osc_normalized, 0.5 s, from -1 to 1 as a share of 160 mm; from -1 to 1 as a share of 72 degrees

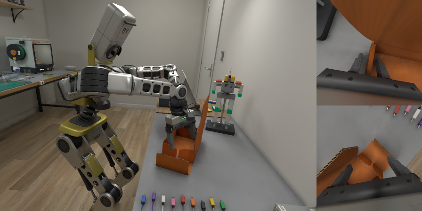R 535 -156 121, 21 4 -98, -58 -80 -16, 102. L 560 97 35, 60 1 -80, -3 -100 -4, 37. Base. Camera 637 -805 488, -30 90 -33, 94 34 6

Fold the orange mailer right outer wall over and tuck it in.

[0.068, -0.086, -0.137, -0.086, -0.126, 0.419, -0.95, 0.000, 0.000, 0.000, 0.000, 0.000, 0.000, 0.33, 0.000, 0.000, 0.000]
